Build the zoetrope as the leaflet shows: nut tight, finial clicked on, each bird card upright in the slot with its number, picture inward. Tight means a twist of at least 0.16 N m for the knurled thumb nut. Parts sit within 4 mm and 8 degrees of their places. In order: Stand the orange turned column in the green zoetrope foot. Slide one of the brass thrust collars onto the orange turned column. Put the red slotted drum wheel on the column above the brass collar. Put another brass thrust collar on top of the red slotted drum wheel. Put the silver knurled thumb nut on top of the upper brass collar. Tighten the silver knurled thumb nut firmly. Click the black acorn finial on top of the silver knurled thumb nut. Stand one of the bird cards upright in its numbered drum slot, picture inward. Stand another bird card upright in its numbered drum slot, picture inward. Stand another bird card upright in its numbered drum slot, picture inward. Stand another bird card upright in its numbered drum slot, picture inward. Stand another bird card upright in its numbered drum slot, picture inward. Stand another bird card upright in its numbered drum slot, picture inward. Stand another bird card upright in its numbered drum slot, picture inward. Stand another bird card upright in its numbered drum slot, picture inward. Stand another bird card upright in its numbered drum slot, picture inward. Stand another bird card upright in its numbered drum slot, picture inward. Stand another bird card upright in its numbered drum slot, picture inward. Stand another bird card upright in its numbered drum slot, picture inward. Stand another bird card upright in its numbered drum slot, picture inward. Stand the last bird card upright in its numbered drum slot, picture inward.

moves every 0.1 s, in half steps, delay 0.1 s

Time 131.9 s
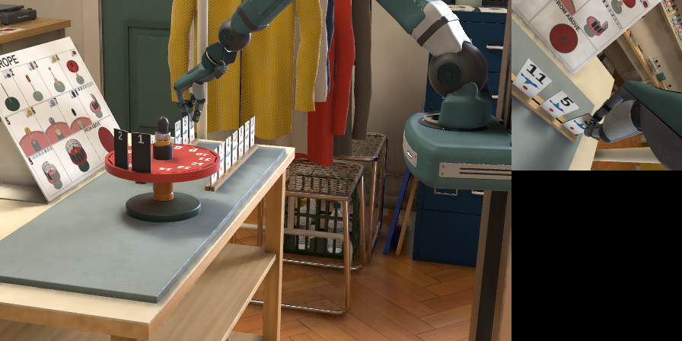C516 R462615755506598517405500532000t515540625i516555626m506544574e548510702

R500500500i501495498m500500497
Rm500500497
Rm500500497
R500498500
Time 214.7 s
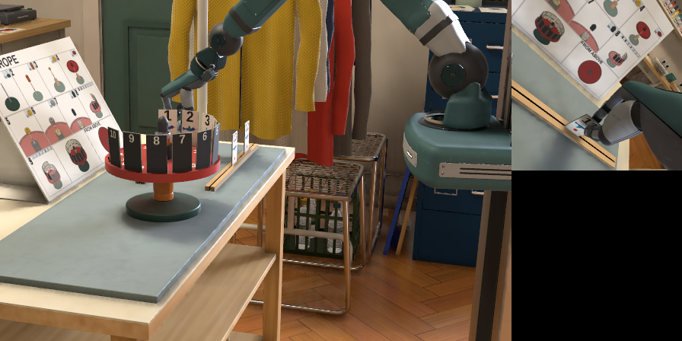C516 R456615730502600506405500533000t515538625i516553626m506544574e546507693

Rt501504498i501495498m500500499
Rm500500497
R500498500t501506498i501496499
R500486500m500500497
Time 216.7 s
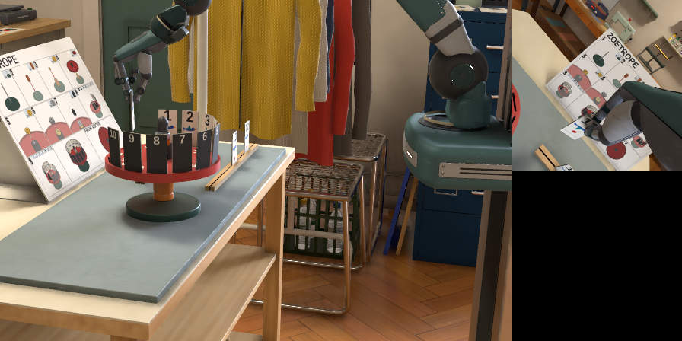C516 R436588676496600501400496505000t515538624i517551626m506544569e549501673

R463492392495486504500
R463494392495488504500
R466494393494488502500
R470494392496488501500
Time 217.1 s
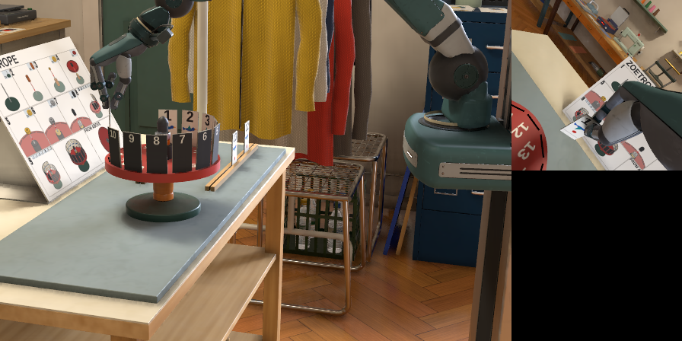C516 R428586654494600498400494496000t515538624i517551626m506544569e543505667

R480496392497488503500
R506504404495490504500
R530508425495492504500
R542510457
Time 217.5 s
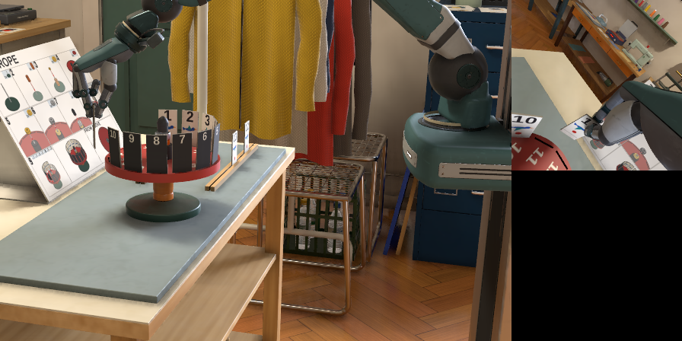C516 R426586634493600494401492488000t515538624i517551626m506544569e540509660

R538508486496500501500
R523506500
hold
hold
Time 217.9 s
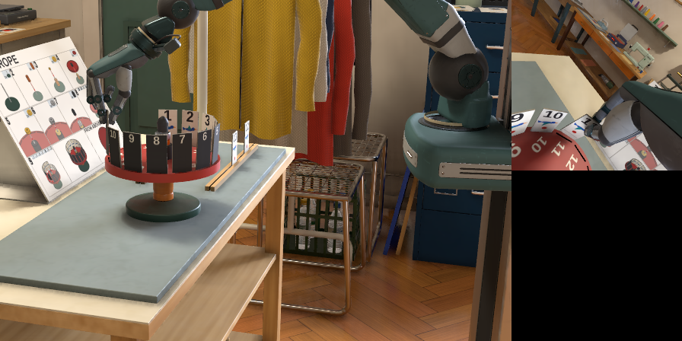C516 R432588631492599492401491488000t515538624i517551626m506544569e544505658

hold
R500506500499502496500
R501512502497504492500
R499514503
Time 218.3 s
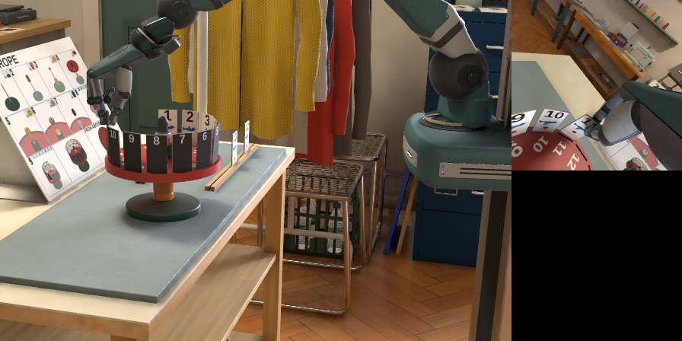C516 R432589631494599492401493489000t515538624i517551626m506544569e544506658

R499512503
R501510502
R501510502
R499506503500500500500
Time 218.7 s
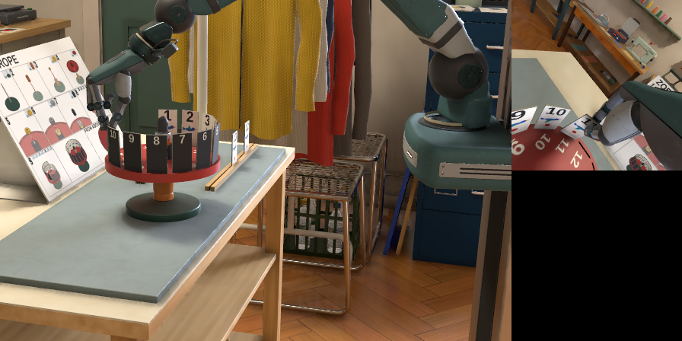C516 R432591631495600492401494490000t515538624i517551626m506544569e543506658

hold
hold
hold
hold
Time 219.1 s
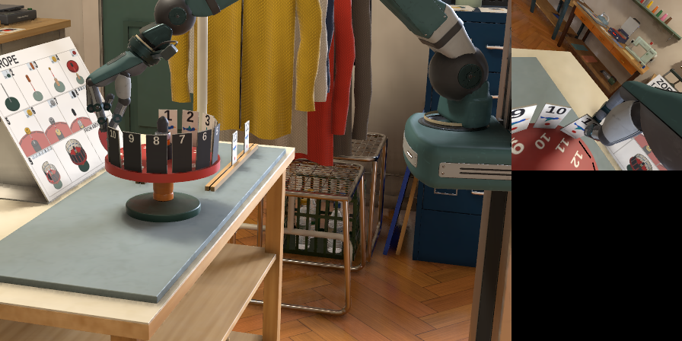C516 R432591631495600492401494490000t515538624i517551626m506544569e543507658

R500504494499500496500
R502506487499500492500
R501508480501496491500
R504506475504492492500
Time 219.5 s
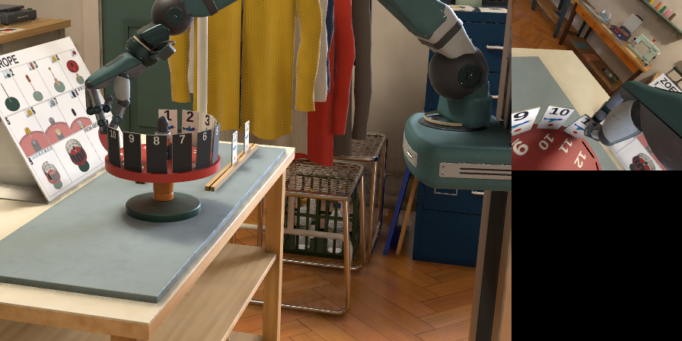C516 R432592630498600492401497490000t515538624i517551626m506544569e542508658

R510504462509484497500
R516502450513474500500
R523502447514470503500
R529502449514470503500
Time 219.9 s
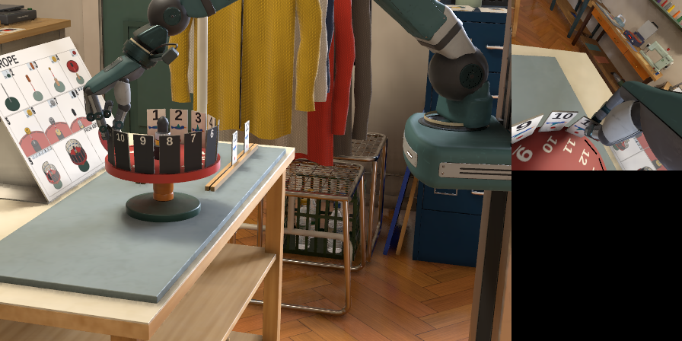C516 R435593620500600500404500474000t515538624i517551626m506544569e541509654

R526500461510476505500
R520500472508484504500t502504499i500497499m500500499
R510500486503492501500t501501500i500499500m500500499
R504500494t500499500i500501500m500500501
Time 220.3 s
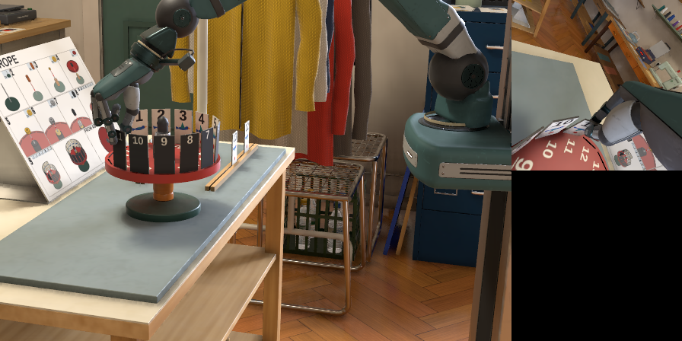C516 R439593615498600506408500462000t514538624i517552626m506544568e543507652

Rt500497500i500503500m500500501
Rt501495500i500505500
Rt501493500i499511500m500500502
Rt501496500i499508500m500500503
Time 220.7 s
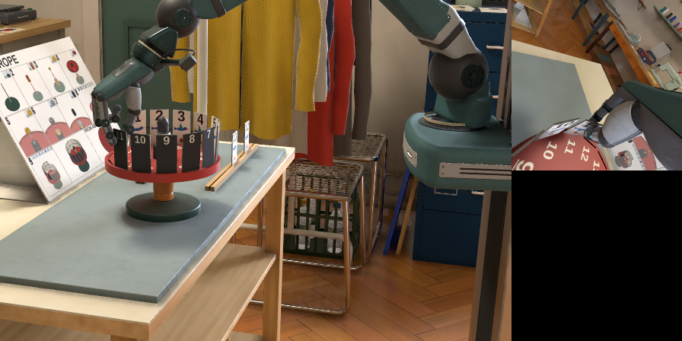C516 R439593615498600506408500462003t515533624i517557626m506544570e543507651

Rt500499500i499504500m500500502
Rt500502500m500500502
Rm500500502
R500496500t500501500
R500484500
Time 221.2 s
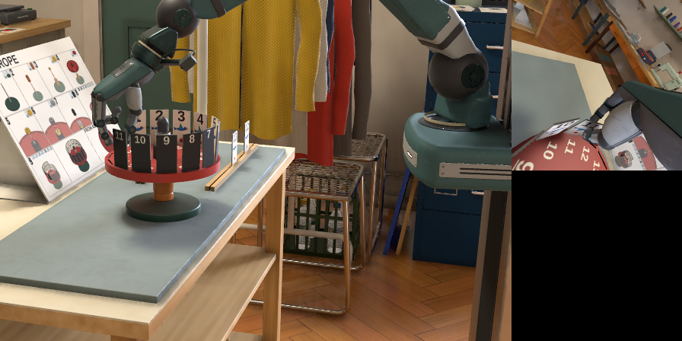C516 R439593615498600506408500462005t515532624i516561626m506544573e543507651

R501468504500500500500m500500501
R509450518500502500500
R518440538500504500500
R531458568503506501500
